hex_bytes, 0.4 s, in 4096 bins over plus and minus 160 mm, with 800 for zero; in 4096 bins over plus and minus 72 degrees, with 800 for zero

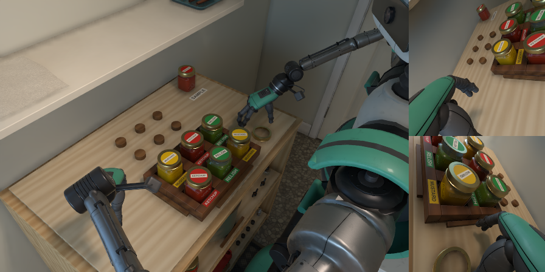R 219 739 856, 0 100 -1, -98 0 -22, 96, tips 15 -11 123, 24 104 125, 6 104 126, -10 40 66, -21 39 59. L -173 623 419, -1 100 0, 15 0 -99, 90, tips 15 6 124, 23 -99 125, 6 -99 126, -10 -40 66, -22 -39 60. Base. Camera 812, 3 69 72, 100 -4 0

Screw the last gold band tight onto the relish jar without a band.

8426DC8DD7F48005B00008008008008008008008008008008008008008008008008008008008008008000DF800800800800800800800800800800800800800800800800800800
